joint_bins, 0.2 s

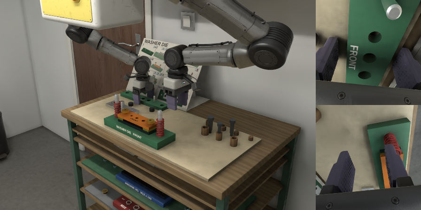R joints 45 46 -105 132 34 -80 6, 219 -169 172, 0 0 -100, -100 1 0, 46. L joints 35 35 -80 81 47 -63 -37, 417 211 27, -1 0 -100, 100 0 -1, 81. Torso joints 591. Base. Camera -620 -875 635, 66 64 -39, 69 -73 -1

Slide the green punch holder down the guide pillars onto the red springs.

135 143 131 107 141 153 101 124 128 128 128 128 128 128 128 129 128 128 128 128
